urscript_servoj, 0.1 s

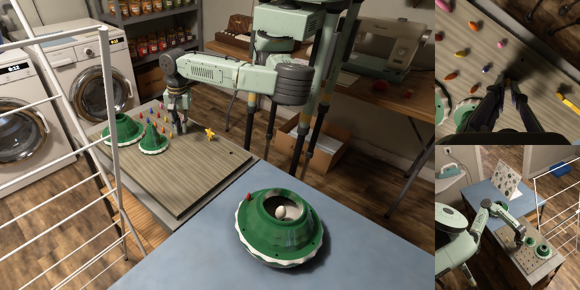R joints -42 103 85 127 -103 -86 65, 576 -145 45, 0 0 -100, -51 86 0, 11. Torso joints 604. Base. Camera 1077 446 591, -59 -49 -63, -64 77 1
servoj([-0.7404, 1.7967, 1.4812, 2.2142, -1.8061, -1.5068, 1.1323])
rq_move(232)
set_torso([0.604])
set_base([0.000, 0.000, 0.0000])

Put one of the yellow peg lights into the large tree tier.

servoj([-0.7462, 1.8192, 1.4594, 2.2073, -1.8369, -1.5124, 1.1416])
rq_move(242)
set_base([0.000, 0.000, -0.0002])
